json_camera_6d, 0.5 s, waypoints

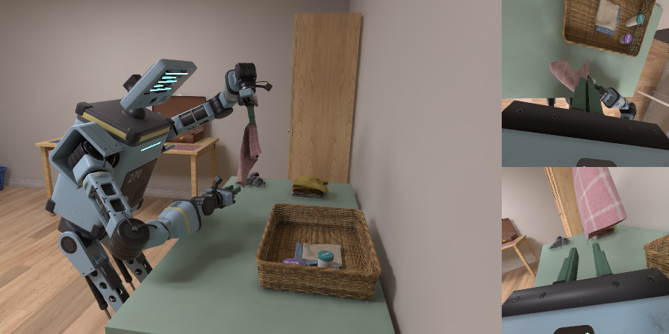R -67 89 1477, 53 -25 81, 85 14 -51, 26. L 6 -178 1430, 14 99 -10, -22 -7 -97, 2. Base. Camera 622, 1 -97 -25
{"right": {"position": [-0.067, 0.089, 1.477], "rotation": [-0.012, -0.958, -0.286, 0.848, 0.142, -0.511], "gripper": 0.026}, "left": {"position": [0.006, -0.178, 1.430], "rotation": [0.965, -0.159, -0.210, -0.223, -0.065, -0.973], "gripper": 0.002}, "base": [0.000, 0.000, 0.000]}

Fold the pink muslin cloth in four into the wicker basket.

{"right": {"position": [-0.073, 0.092, 1.468], "rotation": [-0.002, -0.960, -0.279, 0.848, 0.147, -0.509], "gripper": 0.029}, "left": {"position": [0.006, -0.180, 1.437], "rotation": [0.977, -0.187, -0.104, -0.117, -0.059, -0.991], "gripper": 0.002}, "base": [0.000, 0.000, 0.000]}
